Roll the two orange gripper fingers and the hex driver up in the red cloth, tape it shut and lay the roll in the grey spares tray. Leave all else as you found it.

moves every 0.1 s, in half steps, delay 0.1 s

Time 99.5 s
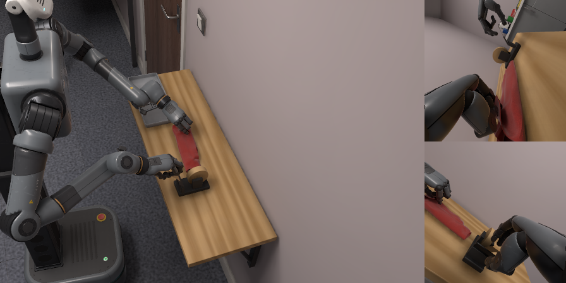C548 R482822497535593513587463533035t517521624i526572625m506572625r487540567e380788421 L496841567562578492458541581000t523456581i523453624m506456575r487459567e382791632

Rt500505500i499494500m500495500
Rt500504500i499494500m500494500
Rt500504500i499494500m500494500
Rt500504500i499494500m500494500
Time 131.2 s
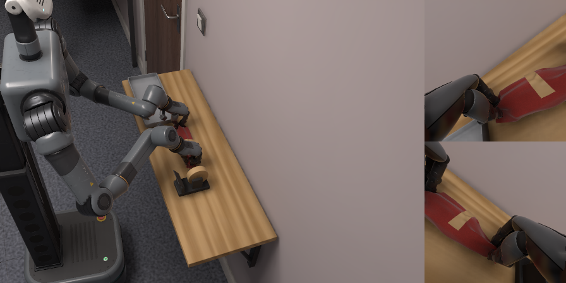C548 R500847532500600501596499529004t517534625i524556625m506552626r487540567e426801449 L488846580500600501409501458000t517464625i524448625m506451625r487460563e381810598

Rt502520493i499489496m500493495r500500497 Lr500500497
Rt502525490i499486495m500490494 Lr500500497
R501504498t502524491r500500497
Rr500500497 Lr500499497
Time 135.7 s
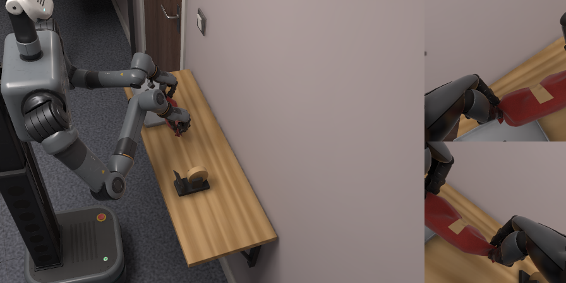C548 R487825556500600500595500532001t517536624i524554625m506552625r486543557e434801466 L474824602500600501411500455000t517465625i524449625m506452625r486457556e369808606

R458500574500496500500e505498555 L453500572
R456500573e520486550 L453500570500496500500
R457498572502496501500e535474545 L453498570
R460498570e534472546 L454498568500496500500
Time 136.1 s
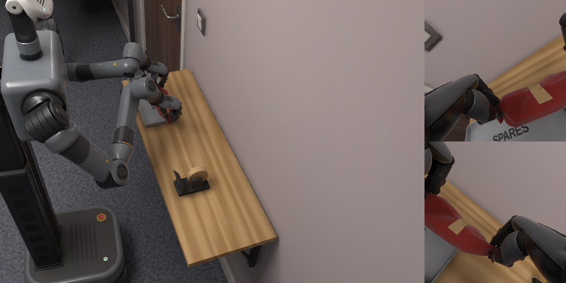C548 R477825572500600500594500534000t517536624i524554625m506552625r486543557e436800478 L463824617500600501412500452000t517465625i524449625m506452625r486457556e358806610

R460500570500496500500e516480557 L453498570
R460502570e499488561 L453500570502496501500
R460504569502498501500 L456504567
R471516551502498501500 L466516553500498500500
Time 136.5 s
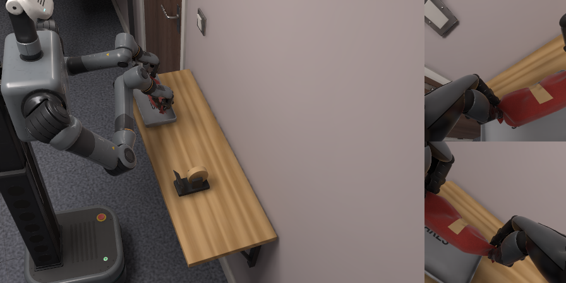C548 R469825588500600500593500537000t517536624i524554625m506552625r486543557e440795490 L454823632500600501413500450000t516465625i524449625m506452625r486457556e347803612

R480530531 L476530536
R491538514500498500500 L487536519
R499536502 L495536507
R501536496 L497536503
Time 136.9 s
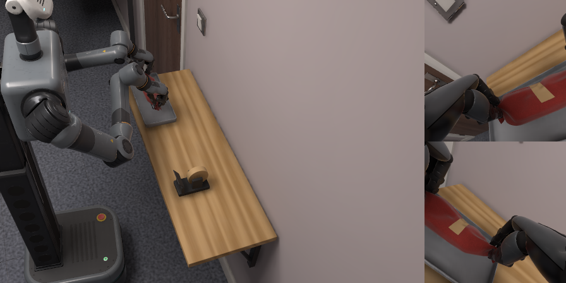C548 R464830596500600500593500538000t517536624i524554625m506552625r486543557e437795496 L448829641500600501414500450000t516465625i524449625m506452625r486457556e341801611

R501534496 L499534502
R501534496 L499534502
R501534498 L499534502
R501534496 L499534502
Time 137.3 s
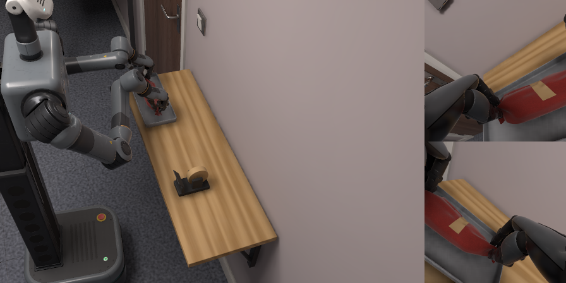C548 R464838595500600500592500538000t517536624i524554625m506552625r486543557e436796495 L448836642500600501414500450000t516465625i524449625m506452625r486457556e340802609

R501532498 L499532502
R501520498 L497518501
L498506499
hold
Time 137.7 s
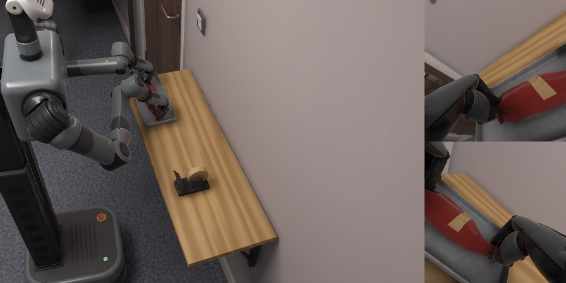C548 R464844595500600500592500538000t517536624i524554625m506552625r486543557e435797495 L448843642500600501414500450000t516465625i524449625m506452625r486457556e340802608

hold
L500500500t502480494i499509497m500507496
Rt501509497i500498498m500500498r500499502 Lt501488496i500502499m500500498r500501502
Rt500496499i501510500m500511500r500498506 Lt501502498i501489500m500487499r500503506
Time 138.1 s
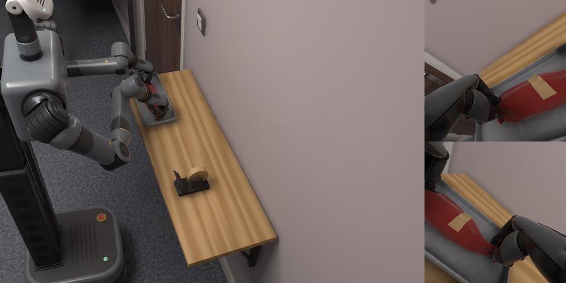C548 R464844595500600500592500538001t517536624i524554625m506552625r486543557e435797495 L447843642500600501414500450000t516465625i524449625m506451625r486457556e340802608

Rt500486500i501515500m500518500r500499506 Lt500513499i502484500m500479500r500501507
Rt500484500i502516500m500518500r500499506 Lt500516499i502482500m500479500r500501508
Rm500510500r500499505 Li501487499m500487500
Ri500504500 Lt500505500i501494499m500496500
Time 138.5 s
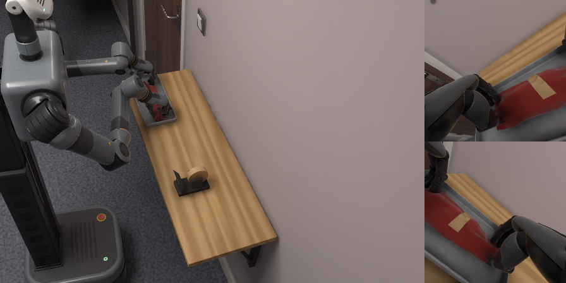C548 R464844595500600500592500538030t517524624i526570625m506571625r487541564e435797495 L447843642500600501414500450029t517476623i525431625m506430625r487459565e340802608

Rt500499500 Lt500501500
hold
hold
R500496500e507496498 L500496500
R500480500e509494499 L500480500
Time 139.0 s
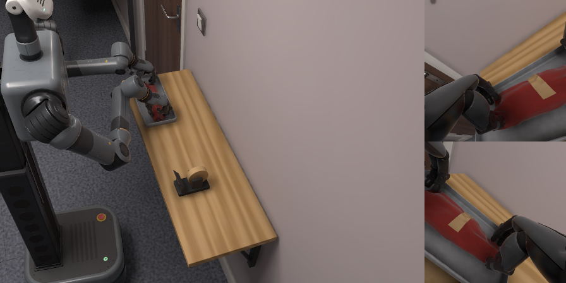C548 R464844595500600500592500538034t517521624i526572625m506572625r487540567e435797495 L447843642500600501414500450035t517479623i526428624m506428625r487459567e340802608

R500462500e509494499 L500462500
R498452499e508494501 L501452498
R497448497e508494501 L496446499
R491440495e506494500 L490440498
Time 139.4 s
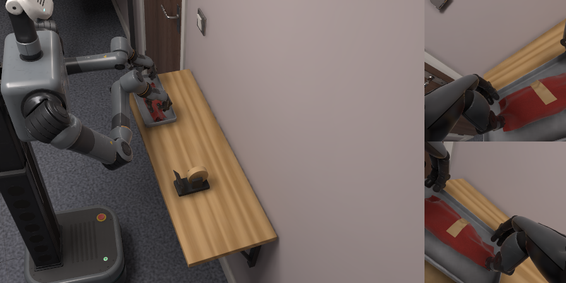C548 R464836595500600500592500538034t517521624i526572625m506572625r487540567e437796495 L447835642500600501414500450034t517479623i526428624m506428625r487459567e340802609

R484436492e506494500 L483436500
R473432486 L470432500
R464430481 L458430498
R458428476 L452428497
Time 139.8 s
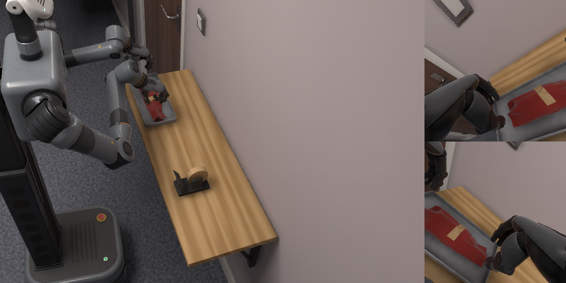C548 R460822592500600500593500538034t517521624i526572625m506572625r487540567e438795494 L443821642500600501414500450034t517479623i526428624m506428625r487459567e338799612

R458430476 L455430501e483494494
R469450485 L468444505503498499500e537546439
R482472491 L482468504500498500500e603586376
R491482495 L491480501500500500500e647582353
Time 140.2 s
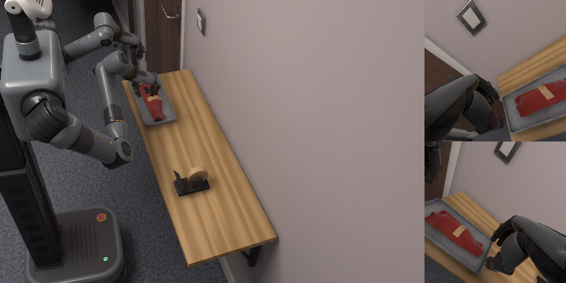C548 R452810589500600500593500538034t517521624i526572625m506572625r487540567e437796495 L434807643501600502414502449034t517479623i526428624m506428625r487459567e337801607

R494482494 L493486495499500502500e659548360
R493488495 L493494491498500506500e618518404
R494494498 L495500492e554502458
hold
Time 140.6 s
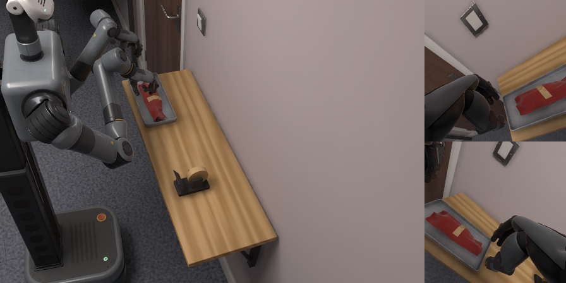C548 R451807587500600500593500538034t517521624i526572625m506572625r487540567e437795496 L432805641500600501414501449034t517479623i526428624m506428625r487459567e365813580

hold
hold
hold
L503500497
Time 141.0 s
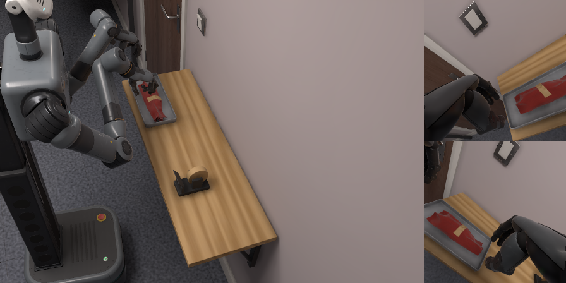C548 R451807587500600500593500538034t517521624i526572625m506572625r487540567e437795496 L432805642500600501414500449034t517479623i526428624m506428625r487459567e367813579

R501500498 L503500497
L503500499
hold
hold
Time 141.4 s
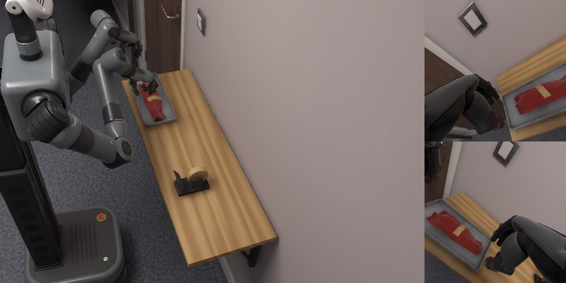C548 R451807587500600500593500538034t517521624i526572625m506572625r487540567e437795495 L432805641499600501414500449034t517479623i526428624m506428625r487459567e367813579

R507500481 L516516486499504502500t500501500i500499500m500498499e478500509
R514500461 L532534471499508504500t500507500i501493500m500493499e456498522
R520500444e515504446 L545548459496508505500t500510500i501491500m500490500e446496538
R524500434e531492432 L552554451495510507500e450492550
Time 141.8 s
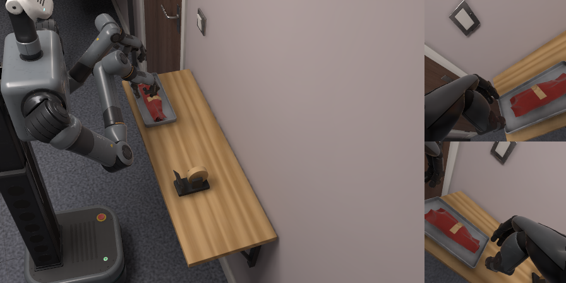C548 R452807583500600500592500538034t517521624i526572625m506572625r487540567e438796492 L436809639498600500413498452038t517480623i526425624m506426624r487459567e363813581

R523500442e526490439 L554558450497512509500e460490562
R517500459 L556560450495512507500e475488563
R508500479 L556562450495510507500e500494540
L553560453495510507500e518498526
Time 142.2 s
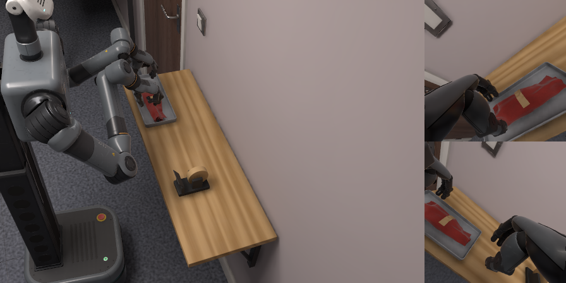C548 R457807571500600500593500538034t517521624i526572625m506572625r487540567e442795480 L449823627490600498409490460054t517489623i527419624m506418625r487459567e354811593

L547558459496508505500e519500513
L537558469497506503500
L521554482497504501500
L508548495
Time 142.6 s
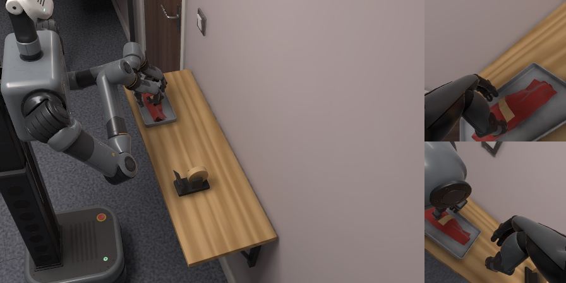C548 R457807571500600500593500538034t517521624i526572625m506572625r487540567e442795479 L458835619486599496408485465054t517489623i527418624m506418625r487459567e358811597

L498536499
L496526501500500500500
L496520499
L496514499
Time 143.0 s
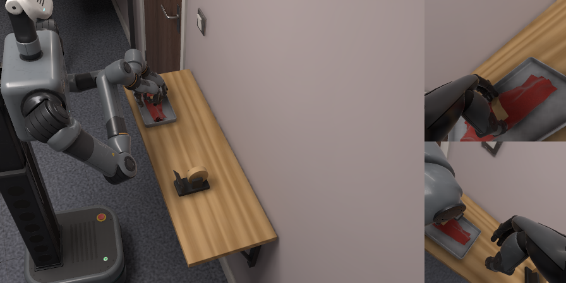C548 R457807571500600500593500538034t517521624i526572625m506572625r487540567e442795479 L458843618486599495407485465054t517489623i527418624m506418625r487459567e357811595

L498508499
hold
hold
Lt500499501
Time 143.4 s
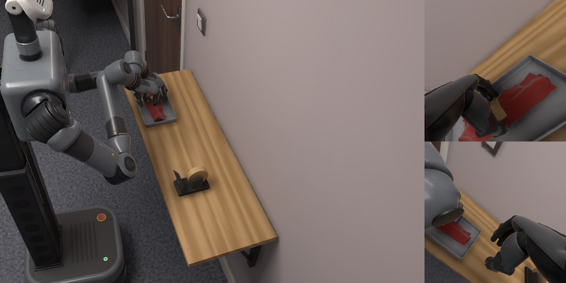C548 R457807571500600500593500538034t517521624i526572625m506572625r487540567e442795479 L457844618486599496407485465055t517490623i527418624m506418625r487459567e356811595

Lt500498501
Li500499501
hold
Lt501498500i500501500m500501500
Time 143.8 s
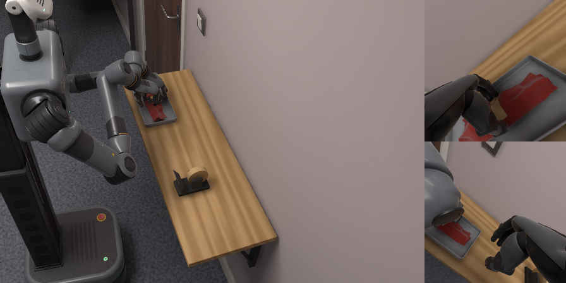C548 R457807571500600500593500538034t517521624i526572625m506572625r487540567e442795479 L457844618486599496407485465056t516490624i527418625m506418625r487459567e356811595

Lt501495499i500504499m500503499r500500499
Lt501493499i500504499m500504499r500500497
Li500504500
Lm500503500r500500497
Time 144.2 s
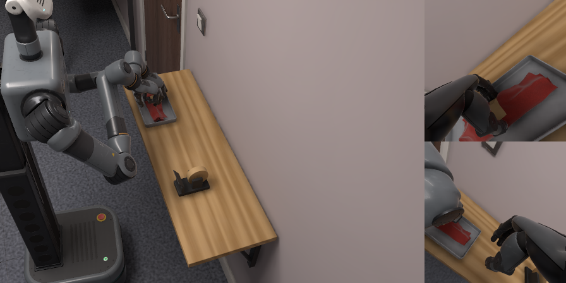C548 R457807571500600500593500538034t517521624i526572625m506572625r487540567e442795479 L457844618486599495407485465051t517488623i527421624m506420624r487459565e356811595

Lt500496500r500500497
Lr500500497
Lt500497500
Lt500495500i500502500m500502500r500499500
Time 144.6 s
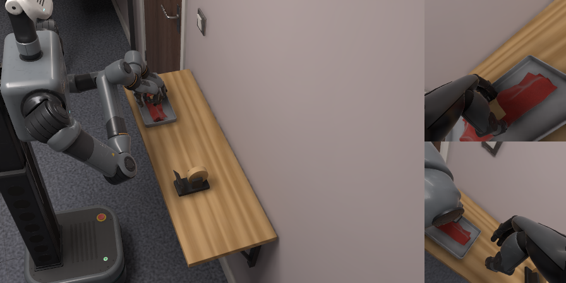C548 R457807571500600500593500538034t517521624i526572625m506572625r487540567e442795479 L457844618486599495407485465049t517487623i526422625m506421624r487459561e356811595

Lt501492500i500504500m500504500r500499500
L499506502t501491500r500499498
Lm500504500
Lt501491499i500504499m500505499r500499497
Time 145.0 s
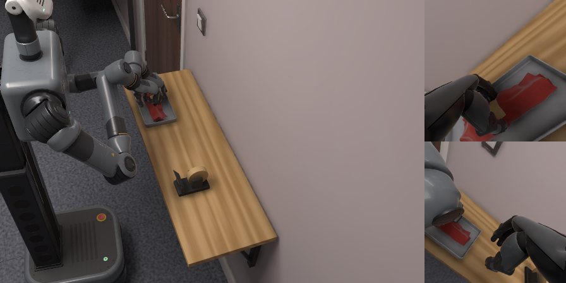C548 R457807571500600500593500538034t517521624i526572625m506572625r487540567e442795479 L457844618486599495407485465046t517486624i526424625m506423624r487458560e356811595

Lt500493499
Lt500495500i500502500m500503500
Lt500497500r500501501
Li500500501m500502500r500501503
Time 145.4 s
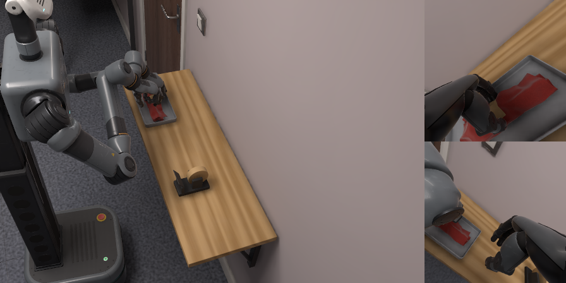C548 R457807571500600500593500538034t517521624i526572625m506572625r487540567e442795479 L457844618486599495407485465043t516484623i526426624m506424624r486457558e356811595

Lr500501504
Li500501500
Lr500501503
Lt501498500
